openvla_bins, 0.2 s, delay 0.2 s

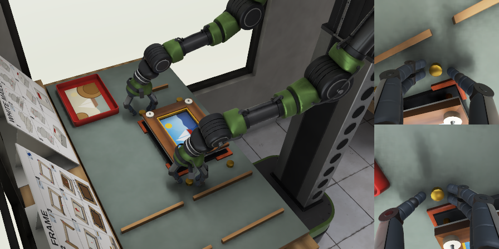R -167 -51 1428, -1 69 72, 96 -20 20, 38, tips 0 -28 145, 12 27 147, -12 27 147. L 6 174 1216, 0 71 71, -100 0 1, 38, tips 0 28 146, 12 -27 147, -12 -27 147. Base. Camera 1886, 5 -70 -71

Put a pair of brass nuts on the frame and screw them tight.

128 128 128 128 128 128 58 128 134 127 128 121 128 128 122 128 128 128 128 128 128 128 57 128 121 128 128 135 128 128 134 128 128 128 128
